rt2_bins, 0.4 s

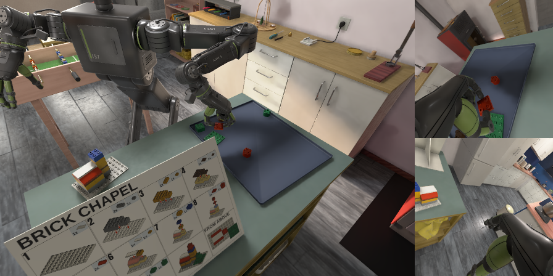R 379 -129 226, 0 0 -100, 100 0 0, 96, tips 15 -12 123, 21 106 124, 4 106 125, -13 107 122, -28 104 102. L 253 498 108, 1 0 -100, 14 -99 0, 16, tips 18 -25 107, 17 -67 108, 6 -45 63, -10 -43 56, -22 -42 51. Base. Camera 859 588 626, -71 -16 -69, -22 98 1

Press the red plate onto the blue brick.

0 128 128 128 128 128 128 0 128 128 128 128 128 128 128 128 128 128 128 128 128 128 128 175 77 134 127 129 104 254 128 128 128 128 128 128 128 128 128 128 128 130 128 129 128 128 128 128
